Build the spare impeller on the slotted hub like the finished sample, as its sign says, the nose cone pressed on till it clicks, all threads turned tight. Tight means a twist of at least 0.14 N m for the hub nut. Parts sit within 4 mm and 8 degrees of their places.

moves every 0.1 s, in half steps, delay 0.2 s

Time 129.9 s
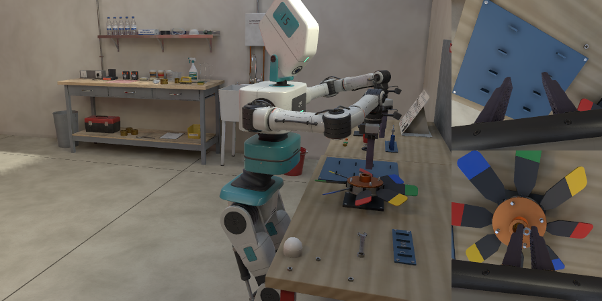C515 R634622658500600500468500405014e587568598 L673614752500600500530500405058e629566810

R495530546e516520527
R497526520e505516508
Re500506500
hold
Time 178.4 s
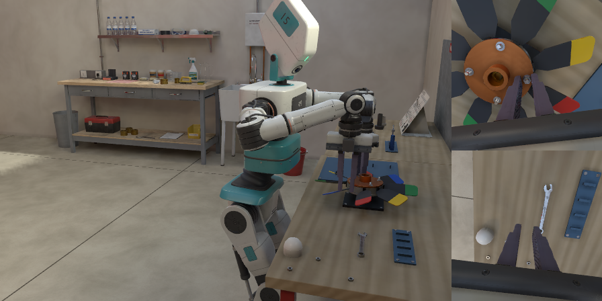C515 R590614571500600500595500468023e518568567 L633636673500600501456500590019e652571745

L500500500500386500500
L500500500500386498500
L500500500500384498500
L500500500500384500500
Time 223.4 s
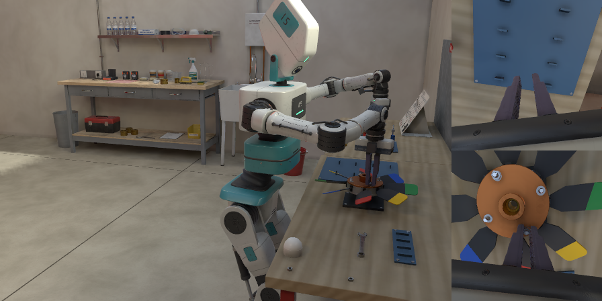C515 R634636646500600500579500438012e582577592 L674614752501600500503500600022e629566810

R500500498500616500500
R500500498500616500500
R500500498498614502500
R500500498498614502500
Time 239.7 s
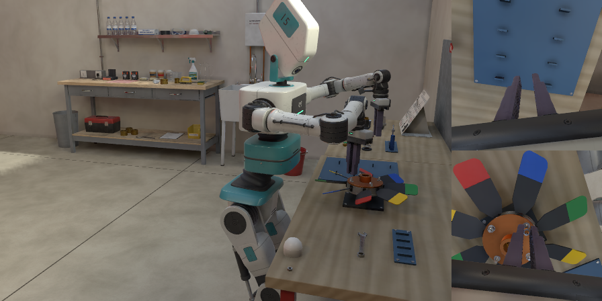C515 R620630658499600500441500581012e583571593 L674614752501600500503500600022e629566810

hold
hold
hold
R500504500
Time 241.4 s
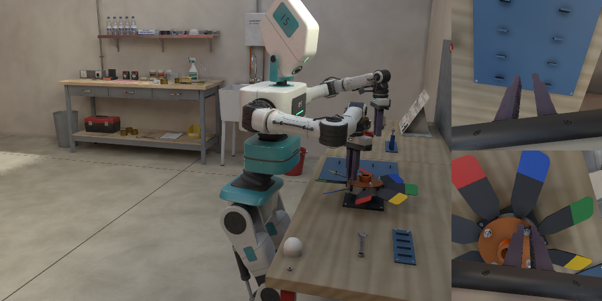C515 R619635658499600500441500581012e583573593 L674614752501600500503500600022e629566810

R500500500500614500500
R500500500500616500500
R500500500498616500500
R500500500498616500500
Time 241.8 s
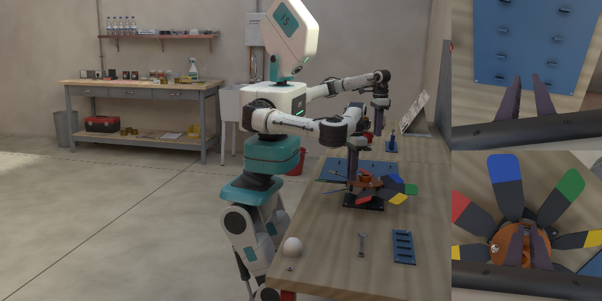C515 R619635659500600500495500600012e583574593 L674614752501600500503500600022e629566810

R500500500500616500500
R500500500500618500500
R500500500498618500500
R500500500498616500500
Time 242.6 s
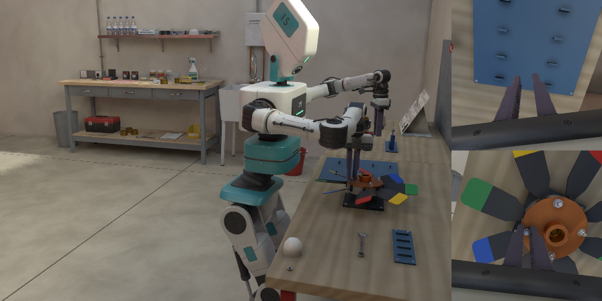C515 R620635659500600500599500485012e583575593 L674614752501600500503500600022e629566810

R500500500500618500500
R500500500500618500500
R500500498498616500500
R500500498498616500500
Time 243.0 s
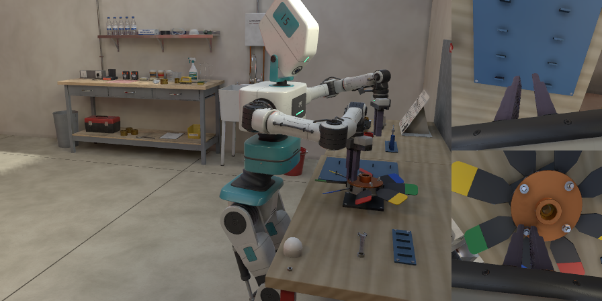C515 R620635659500600500551500414012e583576594 L674614752501600500503500600022e629566810

R500500500498616500500
R500500500498616500500
R500500500498616500500
R500500500498618500500e502496502
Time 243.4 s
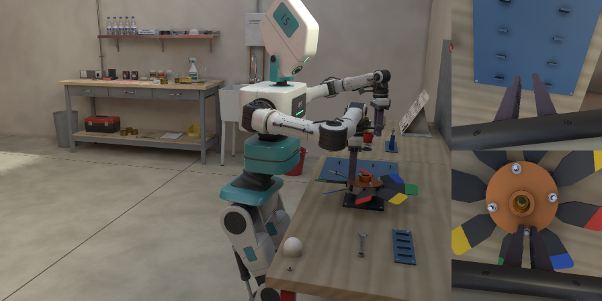C515 R620635658500600500466500406012e583577593 L674614752501600500503500600022e629566810

R500500500498618500500
R500500500500608500510
R500500500500566500508
R500500500500524500500
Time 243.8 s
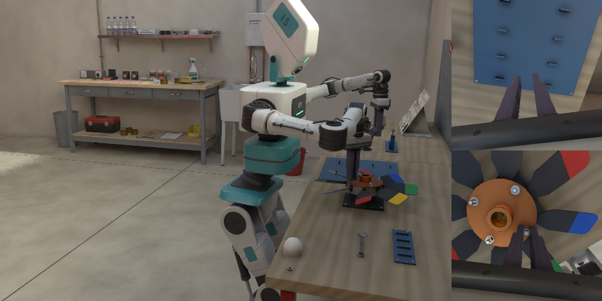C515 R620635658500600500406500467012e583576593 L674614752501600500503500600022e629567810

hold
R500500500500492500500
R500500500500450500500
R500500500500408500500
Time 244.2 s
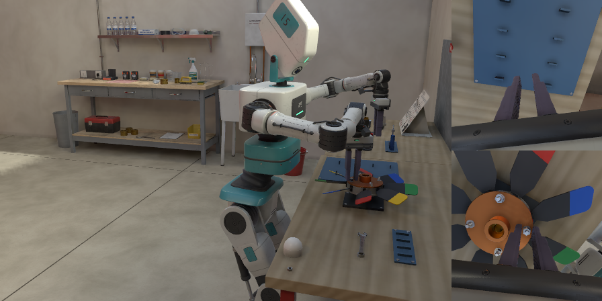C515 R620635658500600500400500496020e583577593 L674614752501600500503500600022e629567810

R500500500500390500500
R500500500500386500500
R500500500500384500500
R500500500500384500500
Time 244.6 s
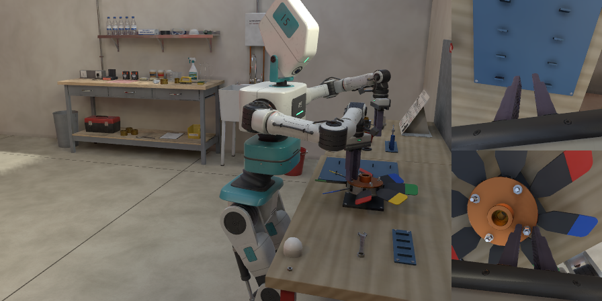C515 R620635658500600500418500443020e583576593 L674614752501600500503500600022e629567810

R498500500502384500500
R498500500502384500500
R500500500500386500500
R500500500500386500500
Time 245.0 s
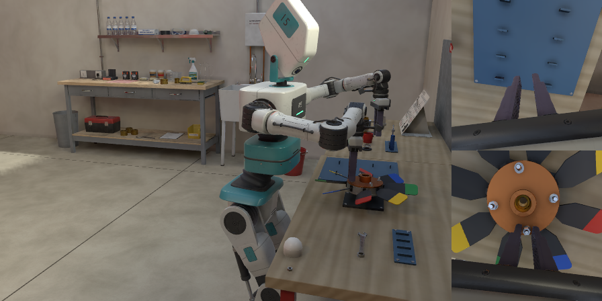C515 R619635658500600500492500400020e583576593 L674614752501600500503500600022e629567810

R500500500500386500500
R500500500500384500500
R500500500502384500500
R500500502502386502500
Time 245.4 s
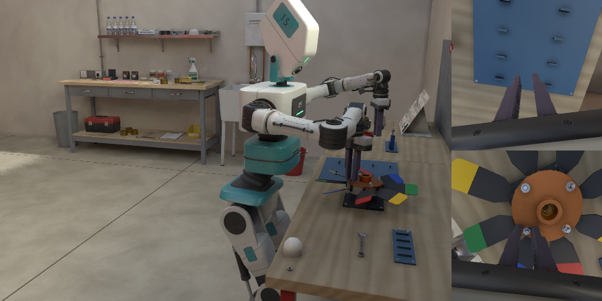C515 R619635658500600500571500429020e583576593 L674614752501600500503500600022e629567810

R500500500500386500500
R502500500500384500500
R500500500500384500500
R500500500500386500500
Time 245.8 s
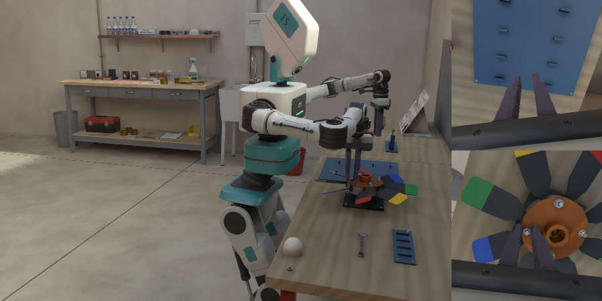C515 R619635659500600500600500509020e583575593 L674614752501600500503500600022e629567810

R500500500500386500500
R500500500502386500500
R500500500502384502500
R500500500500384500500e500492500
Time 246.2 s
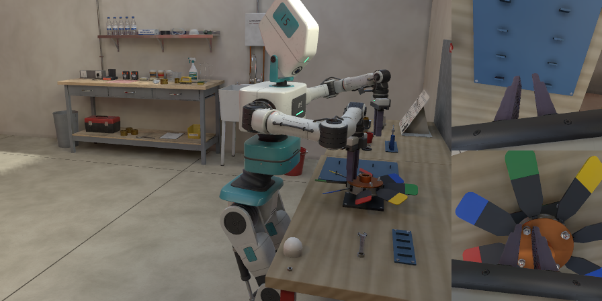C515 R620635658500600500557500582020e583575593 L674614752501600500503500600022e629567810

R500500500500386500500
R500500500500394500480
R500500500500432500500
R500500500
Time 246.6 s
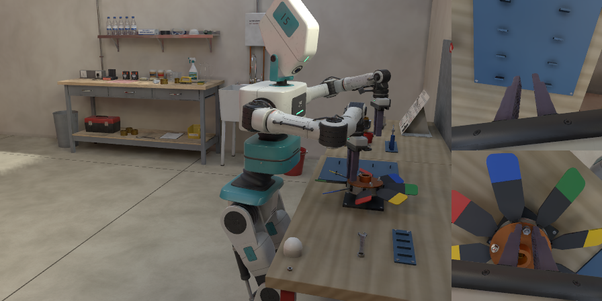C515 R620635659500600500474500597020e583574593 L674614752501600499503500600022e629566810

hold
hold
hold
hold
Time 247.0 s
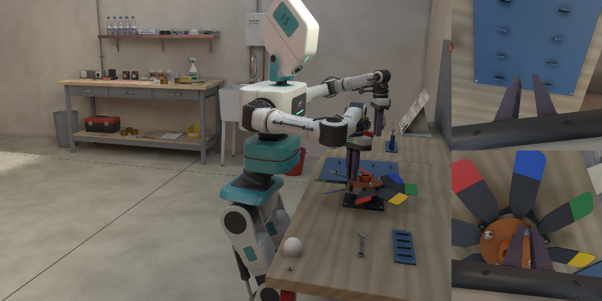C515 R620635659500600500447500585012e583574593 L674614752501600500503500600022e629566810

hold
R500500500500548500500
R500500500500596500500
R500500500500614500500
R500500500500614500500
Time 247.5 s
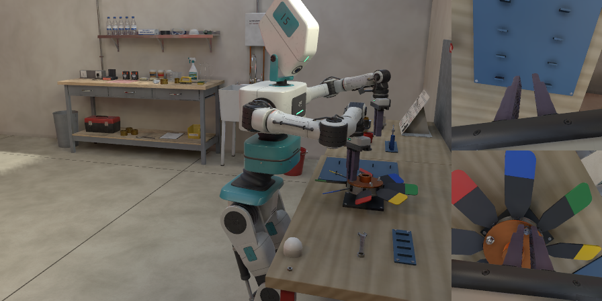C515 R620635659500600500469500595012e583574593 L674614752501600500503500600022e629566810

R500500500500614500500
R500500500500616500500
R500500500500616500500
R500500500500614500500
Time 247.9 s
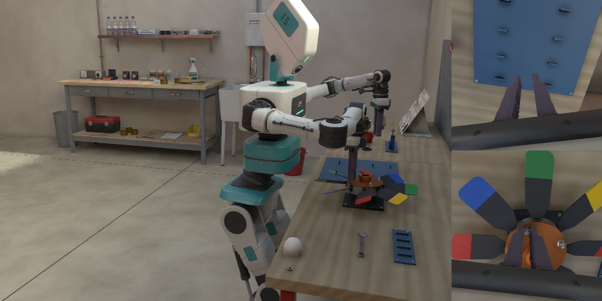C515 R620635659500600500553500585012e583574593 L674614752501600500503500600022e629566810

R500500500500614500500
R500500500498616500500
R500500500498616500500e502498502
R500500500500614500500
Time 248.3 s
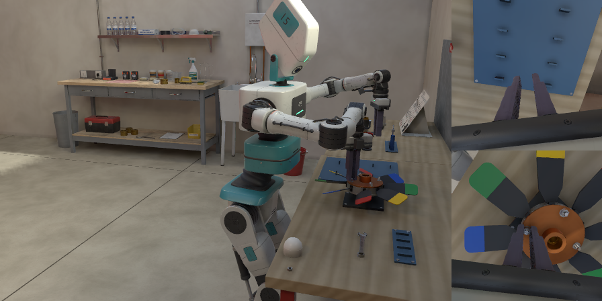C515 R620635659500600500599500514012e583575593 L674614752501600500503500600022e629566810

R500500500500614500500
R500500500500616500500
R500500500500616500500
R500500500498614500500
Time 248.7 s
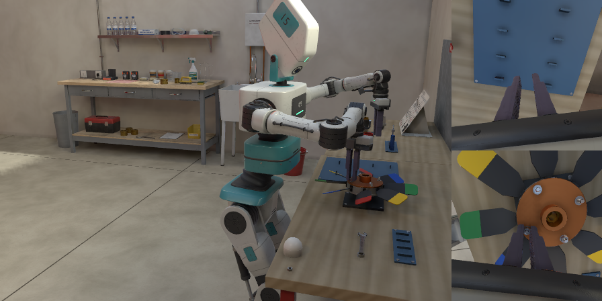C515 R619635659500600500575500433012e583575593 L674614752501600500503500600022e629566810

R500500500498614500500
R500500500500616500500
R500500500500616500500
R500500500498616500500
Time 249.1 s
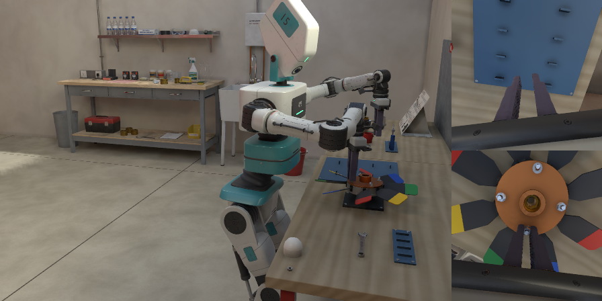C515 R619635659500600500497500400012e583576594 L674614752501600500503500600022e629566810

R500500500498614500500e502496502
R500500500498614500500
R500500500498616500500
R500500500498608500510
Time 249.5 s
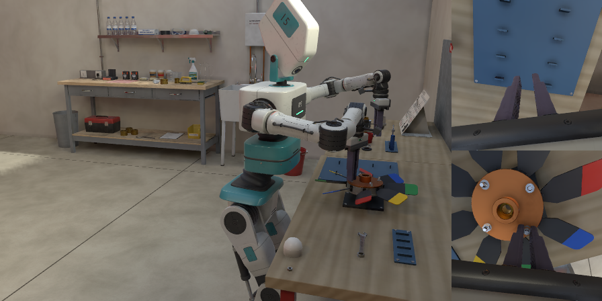C515 R619635659500600500421500438012e583577593 L674614752501600500503500600022e629566810

R500500500500566500507
R500500500500522500500
hold
hold
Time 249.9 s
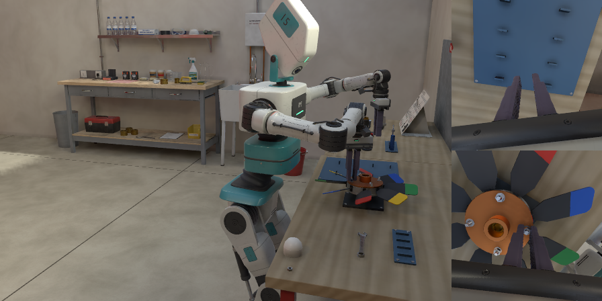C515 R620635659500600500400500496013e583577593 L674614752501600500503500600022e629566810

R500500500500500500500
R500500500500492500500
R500500500500452500500
R500502500500408500500
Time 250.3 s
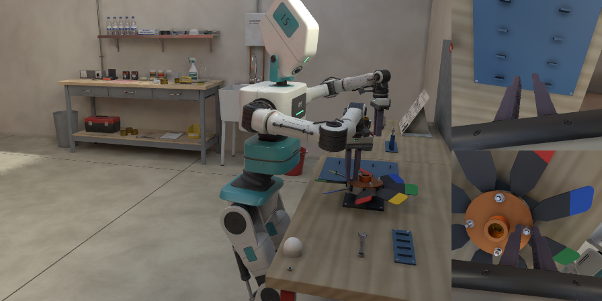C515 R619635659500600500400500495019e583577594 L674614752501600500503500600022e629566810

R500502500500390500500
R500500500500386500500
R500500500500384500500
R500500500502384500500
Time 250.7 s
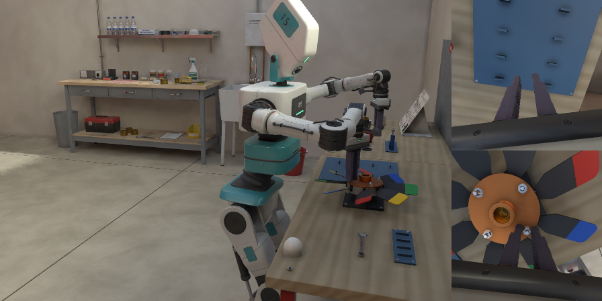C515 R620636659500600500425500434019e583577594 L674614752501600500503500600022e629566810

R500500500502386502500
R500500500500386500500
R500500500500384500500
R500500500500384500500
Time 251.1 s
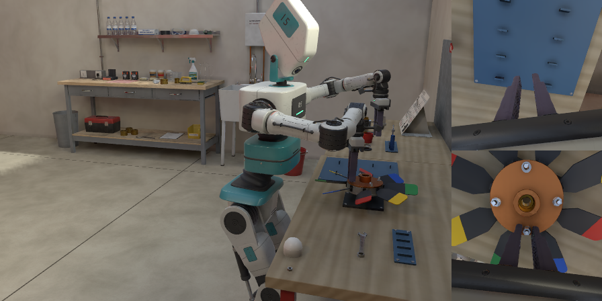C515 R620635659500600500502500400019e583576593 L674614752501600500503500600022e629566810

R500500500502386500500
R500500500502386500500
R500500500500384500500
R500500500500384500500
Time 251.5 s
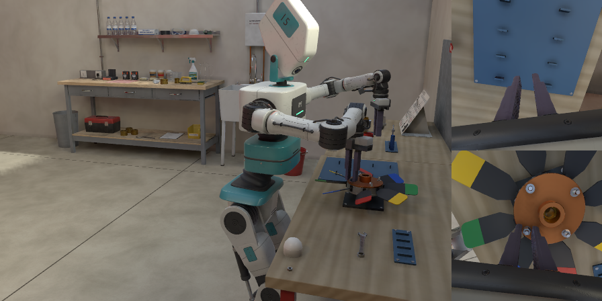C515 R620636659500600500578500437019e583576593 L674614752501600500503500600022e629566810

R500500500500386500500
R500500500500386500500
R500500500500384500500
R500500500502384502500
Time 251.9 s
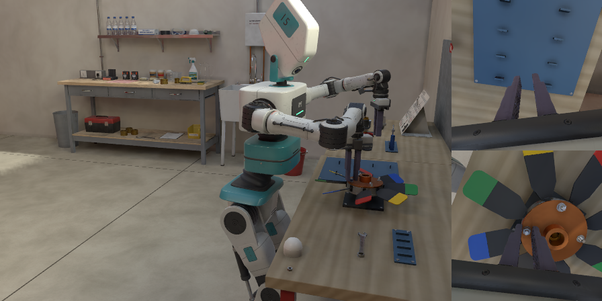C515 R619636659500600500598500520019e583575593 L674614752501600500503500600022e629566810

R500500500500386502500
R500500500500386500500
R500500500500384500500
R500500500500384500500
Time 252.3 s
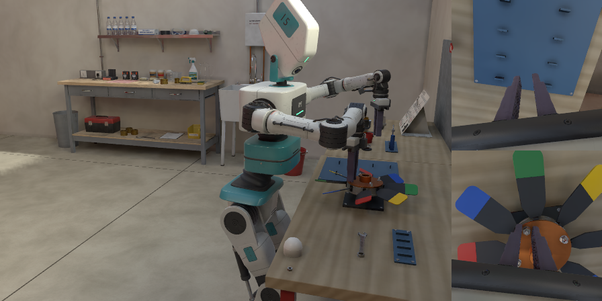C515 R620636659500600500548500588019e583575593 L674614752501600500503500600022e629566810

R500500500500386500500
R500500500500394500481
R500500500500434500500
R500500500500476500500
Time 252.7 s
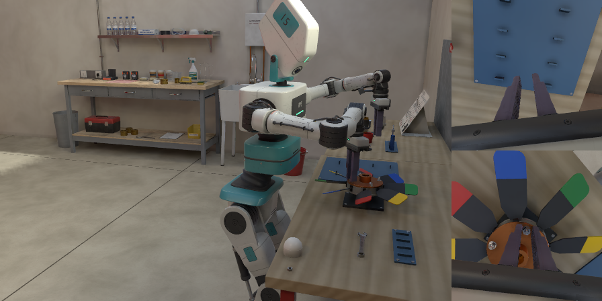C515 R620635659500600500464500593019e583574593 L674614752501600500503500600022e629566810

hold
hold
hold
hold
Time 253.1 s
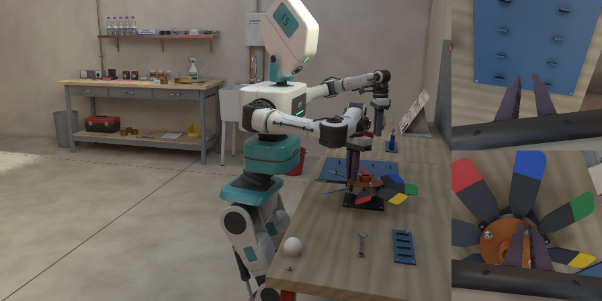C515 R620635659500600500446500584012e583574593 L674614752501600500503500600022e629566810

hold
R500500500500548500500
R500500500500598500500
R500500500500614500500e500498500
R500500500500614500500
R500500500500614500500
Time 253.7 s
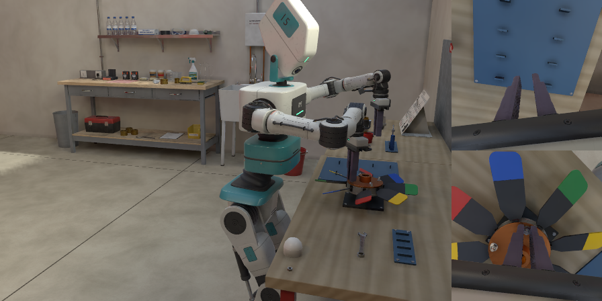C515 R620636659500600500491500600012e583575593 L674614752501600500503500600022e629566810

R500500500500616500500
R500500500500616500500
R500500500500614500500
R500500500500614500500
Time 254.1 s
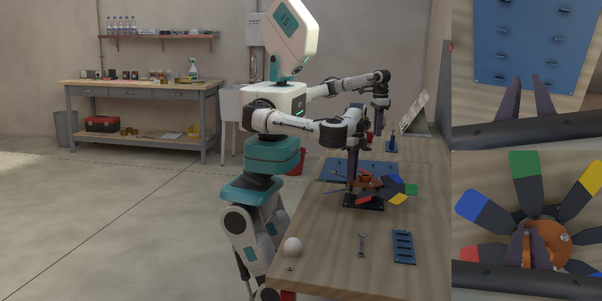C515 R620636658500600500570500571012e583575593 L674614752501600500503500600022e629566810

R500500500500616500500
R500500500500616500500
R500500500500614500500
R500500500498614500500
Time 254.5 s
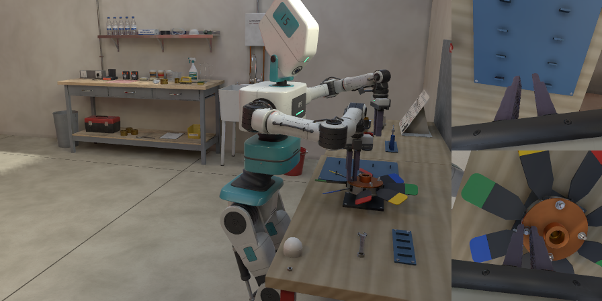C515 R620636658500600500600500492012e583575593 L674614752501600500503500600022e629566810

R500500500498616500500e502496502
R500500500500616500500
R500500500500614500500
R500500500500614500500
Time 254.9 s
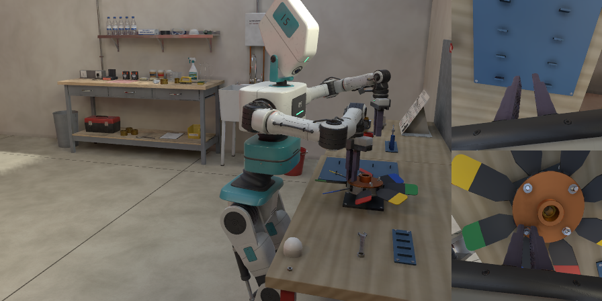C515 R619636658500600500558500419012e583576593 L674614752501600500503500600022e629567810

R500500500498616500500
R500500500498616500500
R500500500498614500500
R500500500498614500500
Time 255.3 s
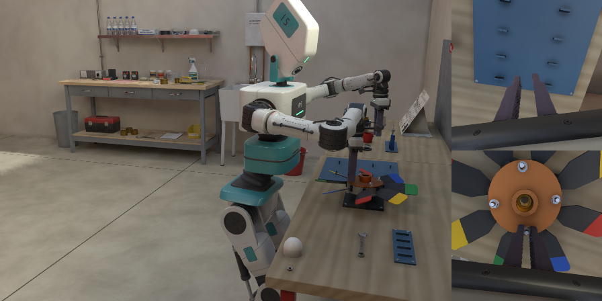C515 R619636659500600500475500403012e583576593 L674614752501600500503500600022e629567810

R500500500498616500500
R500500500498616500500
R500500500498606500510
R500500498500566500507
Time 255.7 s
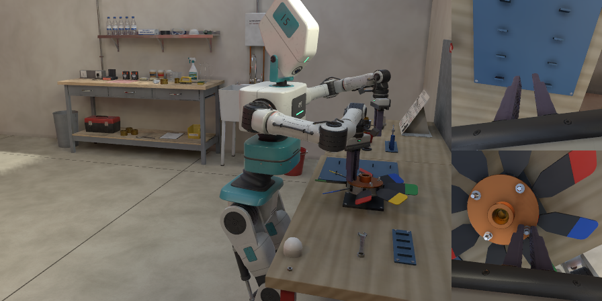C515 R619636659500600500410500457012e583577594 L674614752501600500503500600022e629567810

R500500498500524500500
hold
R500500500
hold
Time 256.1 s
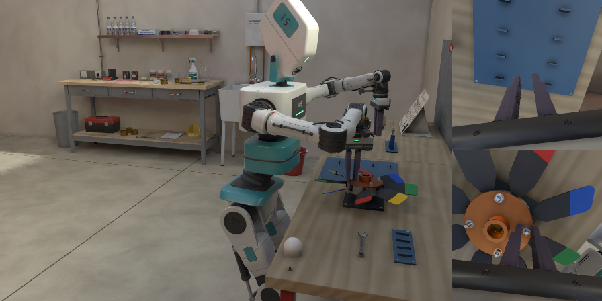C515 R619636658500600500400500496019e583578593 L674614752501600500503500600022e629567810

R500500500500492500500
R500500500500452500500
R500500500500408500500
R500500502500388500500
R500500500502386500500
